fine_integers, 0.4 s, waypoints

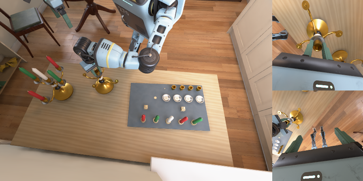R 490 -93 405, 0 0 -100, 0 -100 0, 110. L 529 131 186, 1 1 -100, 100 -3 1, 29. Base. Camera 659 614 837, -29 -31 -91, -69 72 -3
48954,-9287,40460,-31395,-7,-25,11000,52921,13081,18626,-22553,-21854,-186,2876,0,0,0

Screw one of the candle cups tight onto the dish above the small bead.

48951,-9302,40431,-31408,0,8,11000,52821,13044,18629,-29646,-10153,-259,1887,6,-4,-2
